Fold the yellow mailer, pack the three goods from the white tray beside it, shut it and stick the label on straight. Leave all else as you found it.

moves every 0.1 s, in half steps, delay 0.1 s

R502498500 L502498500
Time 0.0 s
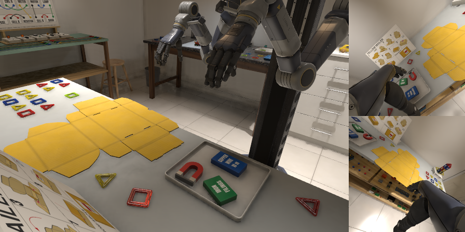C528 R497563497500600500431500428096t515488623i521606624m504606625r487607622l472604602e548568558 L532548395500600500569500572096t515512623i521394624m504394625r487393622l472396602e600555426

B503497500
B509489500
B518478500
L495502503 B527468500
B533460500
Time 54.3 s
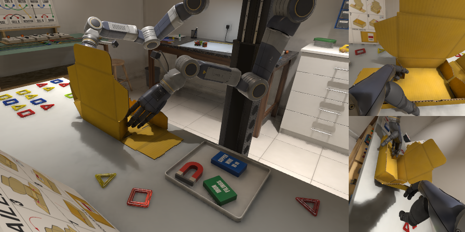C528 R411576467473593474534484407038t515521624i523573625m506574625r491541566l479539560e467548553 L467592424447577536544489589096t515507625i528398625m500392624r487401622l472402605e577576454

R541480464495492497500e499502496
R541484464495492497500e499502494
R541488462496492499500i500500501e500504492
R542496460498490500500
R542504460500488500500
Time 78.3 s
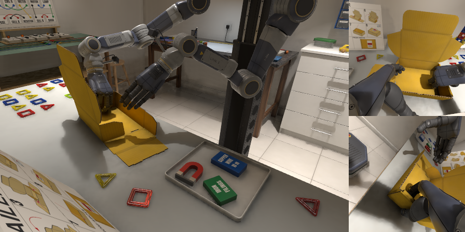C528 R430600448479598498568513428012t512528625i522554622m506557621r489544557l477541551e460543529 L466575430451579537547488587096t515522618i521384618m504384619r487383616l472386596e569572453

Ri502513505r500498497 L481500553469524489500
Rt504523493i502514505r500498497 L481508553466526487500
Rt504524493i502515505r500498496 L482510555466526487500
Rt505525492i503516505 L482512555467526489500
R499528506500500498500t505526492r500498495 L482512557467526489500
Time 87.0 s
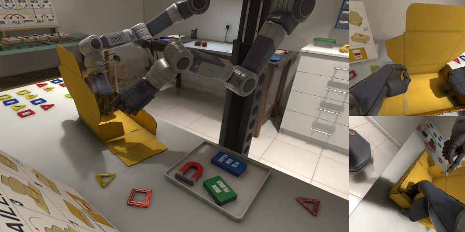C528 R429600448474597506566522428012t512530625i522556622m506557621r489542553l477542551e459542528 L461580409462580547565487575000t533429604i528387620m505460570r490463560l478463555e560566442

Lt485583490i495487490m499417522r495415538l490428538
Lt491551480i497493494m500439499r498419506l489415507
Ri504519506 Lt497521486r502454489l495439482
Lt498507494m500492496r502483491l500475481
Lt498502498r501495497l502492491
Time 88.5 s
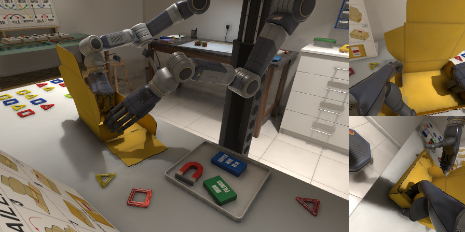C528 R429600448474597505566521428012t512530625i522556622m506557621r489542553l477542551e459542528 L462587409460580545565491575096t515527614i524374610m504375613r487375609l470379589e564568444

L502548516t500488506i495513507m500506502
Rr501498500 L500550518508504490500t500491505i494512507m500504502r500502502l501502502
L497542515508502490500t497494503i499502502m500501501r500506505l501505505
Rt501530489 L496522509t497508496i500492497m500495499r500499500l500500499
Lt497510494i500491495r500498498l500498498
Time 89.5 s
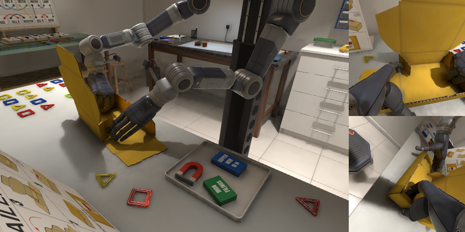C528 R429600448475597505566521428012t512530625i523556622m506557622r489542553l477542551e459542528 L463596413463580548567487573096t514534610i521373610m504376614r487375610l471379589e566570445

R505504503500512502500t502514492i504540503m500511502r501496510l502498506 Lt501493504i500506503
R506498501498512498500t502512494i503540502r501497515l501499504e499500515 Lm500502501
R506494499498510498500t503510496i503534500m500503501r500499513 Lr500502501
R505488497498504498500t503509498i502526499r500500511l500500502 Lt498495503
R505484497492500494500t503507499i501514499r500500507
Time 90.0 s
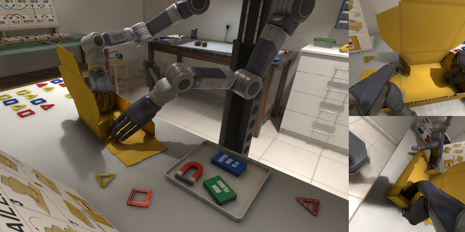C528 R430597448474596508560522423032t513530622i525585626m506570625r491539566l478540556e458541530 L463596413463580548566487574096t517532611i520378613m504378615r488380614l472384594e566570445

R503478497488498490500t502501501i498497499r500501499l501499503 Lt499496502
R502478500485498489500t501498501i498489500r500501496 Lt499498501i501499500m500499500
R500480502487498489500t501498501i498488500r500500494 Li501499499
R500486502492500492500t501498500i499487500 Lt500502498m500499499
Rt501498500i500487500 Li500499499
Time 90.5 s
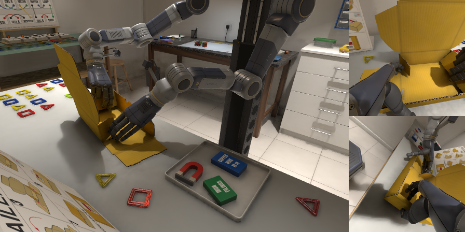C528 R430592448482598498562510422039t514526624i524589625m506572625r490540568l479539559e459542532 L463596412463580548566487574096t516530613i521378613m504377615r488381614l472384594e566570445

R500500500500500500500i500487500 Lt499500499
Rt500502499i500499500m500498499 L502512502t498497502
Rt500506499i500502500m500496499r500501498l500500499 Lt499494504i500501501m500501501
Rl500501498
R498502502496500499500t500507499i500499500m500495499r500500498
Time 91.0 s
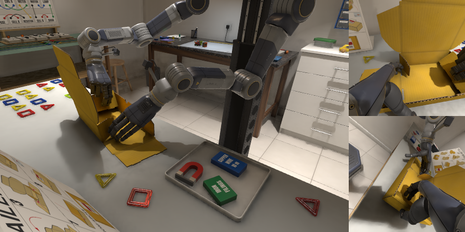C528 R430592448484599497562508422034t515526624i524578625m506571625r491540566l479539559e459542532 L463596413463580547566487574096t517532611i520377612m504377614r488381614l472384594e566570445

R499504504493500495500t500507499i500498500r499500498l500501498
R497506507492500494500t501508499i500497500m500495499
R497508507492500494500t501508498i500496499m500494498r500501498 Lt498497502
R499510506492498494500t501508498i499496500m500492498l500500499 Lt498498501i501499500m500499500
R499508504t501508498i499496500m500491498 Lt498499500m500499499
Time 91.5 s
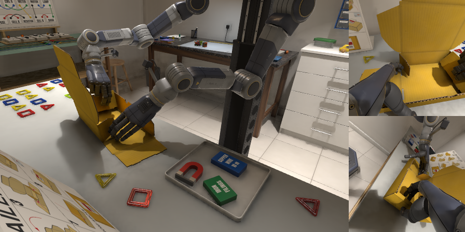C528 R429592449488599491562500422026t515532623i524576625m506569625r490541563l478540557e460544534 L463596413463580547566487574096t517531612i520378613m504378615r488381614l472384594e566570445

R499510504499500496500t501508498m500490497r500500499 Lt498500499i501499499
R499510504499500496500t501509498i500497499m500489497l501500499
R499512504t501510497i500496499m500488496r500500499 Li500499499
Rt502510497m500487496 Lt498495503i500501500
R501512504t502511497i500496500m499486496r500500499l500500499 Lt498494504i500501501m500501501
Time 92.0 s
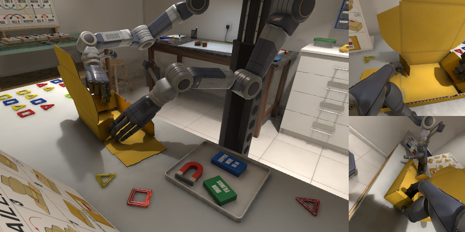C528 R429593449491599487563495423020t515535623i523571624m506569625r490541561l479540555e461545534 L463596413463580547566487574096t517533610i521377612m504377614r488381614l472384594e566570445

Rt502512496i500496499m499485495
Rt502513496i500496499r499501499
Rt502514495i500496499m500485495r499501499
Rt503515495i499495499l500501499
Rt503516494m500484494r500500499 Lt498497501
R501512504t503517494i499494499m500483494 Lt498499500i500499499m500499499
R501516504502500500500 Lt498499500
R499522504500500500500t503519493i500493498m499482493r500501499l501500499
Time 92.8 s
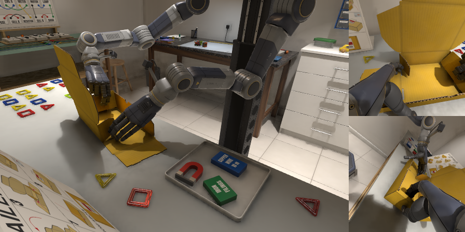C528 R429593450491599486563495423018t515535622i523569624m506568625r490542559l478541554e461545534 L463596413463580547566487574096t517532611i521378613m504378615r488381614l472384594e566570445

R499526506 Lt498495503i501501501
R499530506502500500500t503522491i500493498m499484494r500501499 Lm500501500
R499532504504500499500t504523490i499492498r500500499l500500499 Lm500501501
R499534504
R499536504506500501500t504524490i499491498m500482494r500500499
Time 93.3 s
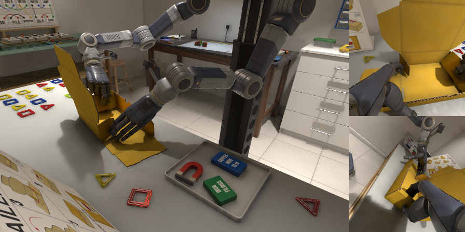C528 R429594450491598484563493423017t514537622i523569624m505568625r490542558l479541553e462546534 L463596413463580548566487574096t517530612i521378613m504378614r488381614l472384594e566570445

R501538504508500500500 Lt498496502
Rt504525489i499490498r500501499 Lm500501500
Rt505526488i499489497m500481493l500501499 Lt498498501
hold
Lt498500500m500499500r500501500
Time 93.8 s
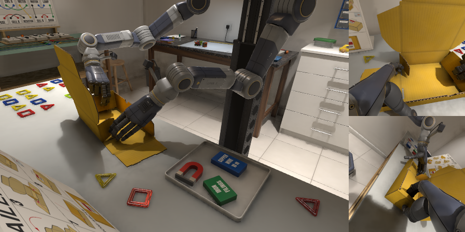C528 R429594450491598484563493423016t514538621i522569624m506568624r490543557l478541552e461546534 L463596413463580548566487574096t517529613i521378613m504379615r488381614l472384594e566570445

R501538504 Li500499500
Lt499501499
L500508498t499499501
L501492496501504504500t499495503i500502501m500501501
L500472492499506506500
L497460488499506506500t499495503i500503502m500502502r500502502l500502502
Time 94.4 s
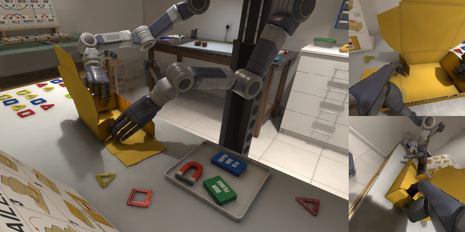C528 R428594450491598484563493423016t515538621i522569624m506568624r490543557l478542551e461546534 L464595413463580548567487573096t516529613i521378614m504378615r488382614l472384594e566570445

L493458489497506503500m499500500r500495497l499496496
L490464492492506500500t500503498i500498499m500498499
L488468492492506500500i501497498
L491482496496504499500l500498498
hold
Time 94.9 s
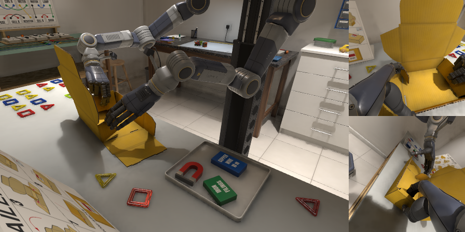C528 R428594450491598484563493423016t515538621i522569624m506568624r490543557l478542551e461546534 L462585410464581546571492570096t516528614i521379614m504378615r488377612l471382592e563568442

hold
R498502498500500500500
hold
L500500500
hold
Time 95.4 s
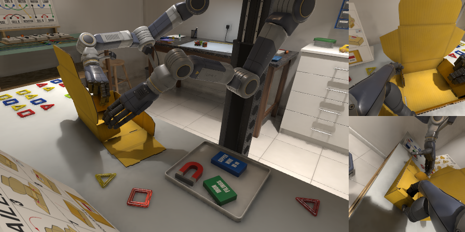C528 R428594449492598483563492423016t515538621i523569624m506568625r490543557l478542551e462546534 L461585410465582546572492569096t516529613i521377613m504377615r488377611l471381591e562567442

hold
hold
hold
R505522503505500503500 L504498501
R507536505508500506500 L506496501
R505538505
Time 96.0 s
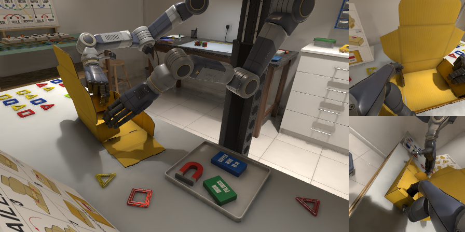C528 R428594449491598484563493423016t515538621i523569624m506568625r490543557l478542551e462546534 L462584410464581546572492569096t516529613i521377613m504377615r488377611l471381591e563568442

R505536505 L502502498
R503536505508500500500
hold
hold
R504522501506500501500t503520491i500492498m500485495r500500499 L495504497492504490500t499498501i500502501m500502501r500501501l500501501
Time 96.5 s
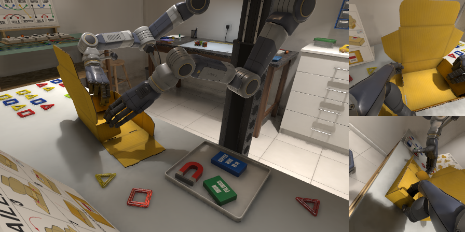C528 R428594450488598485563495422015t514538621i522569624m506568624r490543557l478542551e462546534 L463583410464581546572493569096t516529613i521377613m504377615r488377611l471381591e563568442

R506510499t501507498i500497500m500495499 L492504494483508479500
R507504496507500503500t500499500i500501500m500501500r500500501 L492502490482510475500t500492504i499505502m500504501
R507498496507502505500t500499500i500502500m500502500r500500501 L494502491482510475500t500486507i499508504m500505502r500501500
R509494494507502505500m500502500 L499506494487506480500t500486507i500508504
R509490494507500505500t500501499 L502514500497504488500t500505497i500497499m500498500
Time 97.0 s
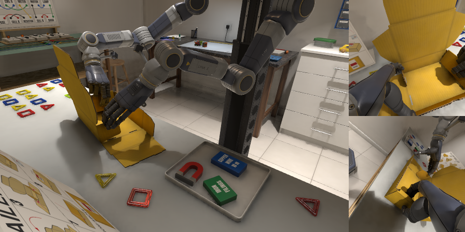C528 R428593449487598488562499422020t514535622i522570624m506569624r490543557l478542551e462546534 L461585408482591536575488565096t515522617i521382616m504381616r488378612l472383592e556563438

R507490496 L503520505504498501500i500493497m500496499
R505494497t500503499 L504522507509494512500i499492496m501496498
R504498499i499500500 L505522511509492523500i499495498m501498499
Rt499504499 L505524513510490526500m502499500
Rt499505499 L507524513506490525500t499503499i497499500m503500501
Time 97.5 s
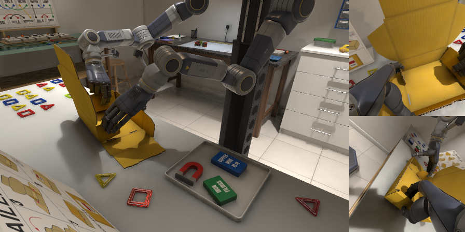C528 R429592448485599491562502422023t514533622i522571624m506570624r490543557l478542551e461545534 L461589409477590538573491567096t516525615i523377614m502377615r488378612l472383592e559565440

L507526513502492526500i496502501
Rt500505498 L505528511500494527500t500502499i495504501m505503501
Rt500505498 L505526511499496523500i494505502m505503502
Rt500506498 L504520509501498514500i493505502m506503502
Ri501500500 Lt499499500i494503501m506502501r500502502l500501501
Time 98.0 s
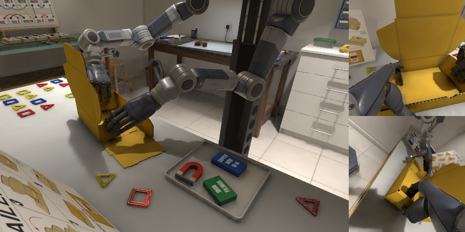C528 R429592448485598491562502422022t514534622i522571624m506570625r490543557l478542551e461545534 L461593411453581535568508573096t516528613i525377613m500376614r487379612l472383592e571573447

Rt500506498 Lt499495503i496504502m504502501r500499500l500499499
Ri501499500 Lt500492504i496505502m504503501r500499500
Ri500499500 Lr500499499
hold
Lt500498501i496503502m504502501r500505503l500504503
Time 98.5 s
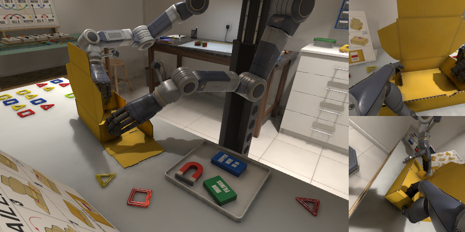C528 R429592448485598491562502422021t514535622i523571624m506571625r490543557l478542551e461545534 L461594411451580535568510573096t515524616i525379614m500377614r487378613l472382592e572573447

Rt500501500i501503501m500501500r500498505l501498504
R502502500t502508498i501496500m500494498r500497507l501497507
R502504500500502500500t503520493i500489498m500487496r500499504l501498504e498496502 Lt500498501
R502508500498502498500t504529487i499484496m500483494r499501498l500501499 Lt499499501
R504508499i499488497m500488496r500500497l501501498 Lt499500500r500501501l499498498
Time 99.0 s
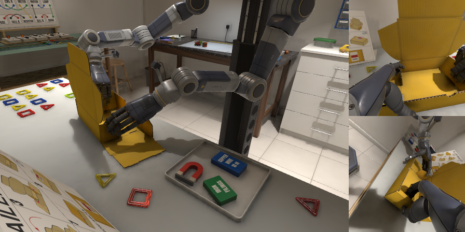C528 R429593449485598491562502421017t515536622i523569624m506567623r490540563l479539557e461545534 L461594411451580535568510573096t516523616i525379614m500377614r487383615l472389598e572573447

R505506497t504527487i499492498m499491497r500500497l500501498 Lt500501499i496503501m504503502r500495497l499493494
R507506496i499494499m499492498r500501497l500501498 Lt501502499i496502501
R505508497t504526487i499493499m499491497r500501497 L499510506502502500500i496503502r500502501l500499500
R505512497m500490497l500501498
R505512497m500490496r500501498
